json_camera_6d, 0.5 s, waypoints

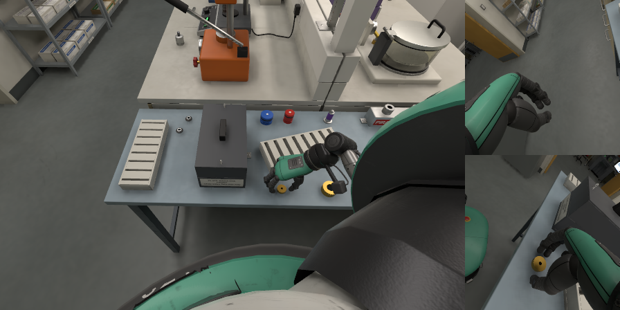R 153 101 679, -1 59 80, -100 -3 1, 42, tips 15 18 125, 24 75 125, 6 76 125, -10 40 66, -21 39 60. L -550 172 309, -2 58 82, 48 72 -50, 9, tips 14 -35 124, 23 -59 126, 6 -59 125, -10 -41 66, -21 -40 59. Base. Head -29 54. Camera 629, 0 -58 -81
{"right": {"position": [0.153, 0.101, 0.679], "rotation": [-0.028, 0.804, -0.594, -1.000, -0.030, 0.007], "gripper": 0.042, "thumb": [0.015, 0.018, 0.125], "index": [0.024, 0.075, 0.125], "middle": [0.006, 0.076, 0.125], "ring": [-0.010, 0.040, 0.066], "little": [-0.021, 0.039, 0.060]}, "left": {"position": [-0.550, 0.172, 0.309], "rotation": [0.879, -0.380, 0.287, 0.476, 0.722, -0.502], "gripper": 0.009, "thumb": [0.014, -0.035, 0.124], "index": [0.023, -0.059, 0.126], "middle": [0.006, -0.059, 0.125], "ring": [-0.010, -0.041, 0.066], "little": [-0.021, -0.040, 0.059]}, "base": [0.000, 0.000, 0.000], "head": [-0.500, 0.950]}

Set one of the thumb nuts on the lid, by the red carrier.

{"right": {"position": [0.153, 0.101, 0.679], "rotation": [-0.028, 0.804, -0.594, -1.000, -0.030, 0.007], "gripper": 0.030, "thumb": [0.015, 0.024, 0.125], "index": [0.024, 0.068, 0.125], "middle": [0.006, 0.071, 0.125], "ring": [-0.010, 0.039, 0.065], "little": [-0.021, 0.039, 0.060]}, "left": {"position": [-0.550, 0.172, 0.309], "rotation": [0.879, -0.380, 0.288, 0.476, 0.722, -0.502], "gripper": 0.008, "thumb": [0.014, -0.035, 0.124], "index": [0.023, -0.059, 0.126], "middle": [0.007, -0.059, 0.125], "ring": [-0.010, -0.041, 0.066], "little": [-0.021, -0.040, 0.059]}, "base": [0.000, 0.000, 0.000], "head": [-0.499, 0.950]}
